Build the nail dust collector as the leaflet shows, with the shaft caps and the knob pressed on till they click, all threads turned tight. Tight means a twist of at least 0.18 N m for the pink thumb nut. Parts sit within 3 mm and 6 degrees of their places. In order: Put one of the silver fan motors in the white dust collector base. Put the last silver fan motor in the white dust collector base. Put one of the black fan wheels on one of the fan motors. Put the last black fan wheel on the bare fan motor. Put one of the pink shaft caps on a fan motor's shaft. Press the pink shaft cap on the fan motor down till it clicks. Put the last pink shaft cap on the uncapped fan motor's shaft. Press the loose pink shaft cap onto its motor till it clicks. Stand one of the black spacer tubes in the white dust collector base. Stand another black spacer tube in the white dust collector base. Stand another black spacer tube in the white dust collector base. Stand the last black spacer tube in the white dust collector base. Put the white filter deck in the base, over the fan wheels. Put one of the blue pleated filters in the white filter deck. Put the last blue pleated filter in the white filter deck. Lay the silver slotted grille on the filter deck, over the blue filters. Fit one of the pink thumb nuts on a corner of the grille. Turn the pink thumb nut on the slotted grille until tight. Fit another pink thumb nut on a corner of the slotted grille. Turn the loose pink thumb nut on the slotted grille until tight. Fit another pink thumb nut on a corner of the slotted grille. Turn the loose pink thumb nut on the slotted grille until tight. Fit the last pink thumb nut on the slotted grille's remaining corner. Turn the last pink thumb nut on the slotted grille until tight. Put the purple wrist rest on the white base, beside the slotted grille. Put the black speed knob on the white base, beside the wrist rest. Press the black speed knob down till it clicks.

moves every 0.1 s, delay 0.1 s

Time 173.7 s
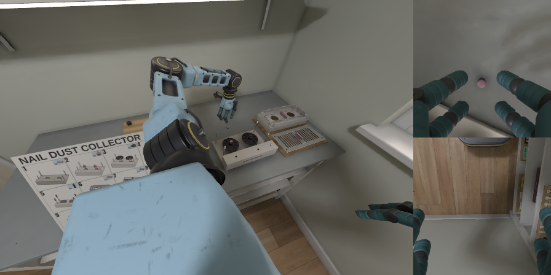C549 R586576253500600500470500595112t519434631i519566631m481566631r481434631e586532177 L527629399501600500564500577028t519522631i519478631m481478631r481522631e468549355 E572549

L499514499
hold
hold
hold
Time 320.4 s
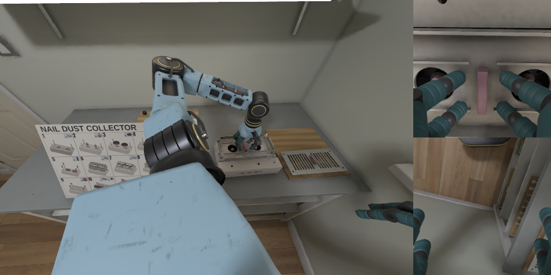C549 R586576253500600500470500595112t519434631i519566631m481566631r481434631e586532177 L543624348501600501400501491041t518529631i519472631m481473631r481527631e469548355 E572549

L467471528e473454483
L457473537
L451477543
L448483546
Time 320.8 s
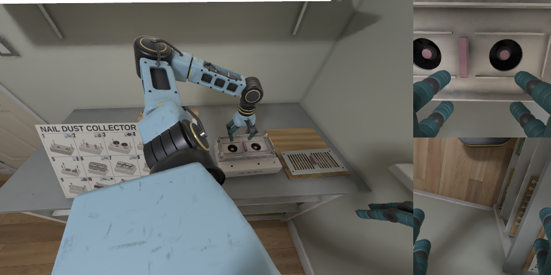C549 R586576253500600500470500595112t519434631i519566631m481566631r481434631e586532177 L533613358502600501400502491064t518540631i519460631m481460631r481539631e458531348 E572549

L447493547500500501500
L446504546
L445514543
L444522540
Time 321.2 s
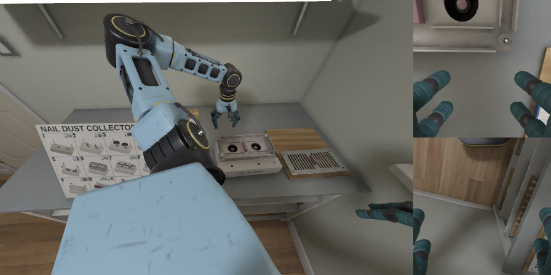C549 R586576253500600500470500595112t519434631i519566631m481566631r481434631e586532177 L518611372502600500400502491064t518540631i519460631m481460631r481539631e453525343 E572549

L444526538500501501500
L443528537
L444529535
L444530535
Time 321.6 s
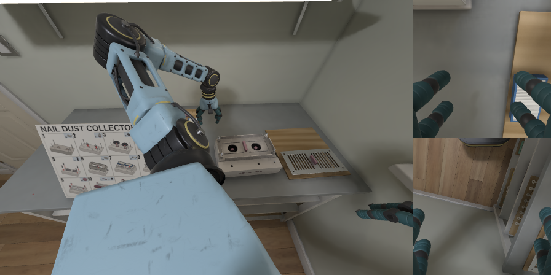C549 R586576253500600500470500595112t519434631i519566631m481566631r481434631e586532177 L497620387502600500400501492064t518540631i519460631m481460631r481539631e449527341 E572549

L450528530501500502500
L459526524
L472519516
L485511508
